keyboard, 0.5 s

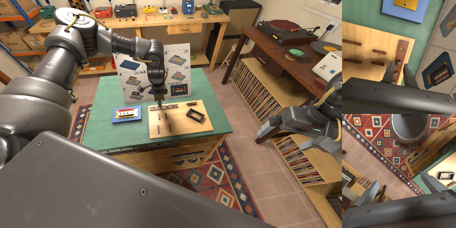R 343 360 161, 0 100 0, -94 0 35, 110. L -65 537 466, 0 100 0, -15 0 99, 24. Base. Head 21 54. Camera 596, 0 81 59, 100 0 0

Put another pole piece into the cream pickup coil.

L> d2 f7 w1
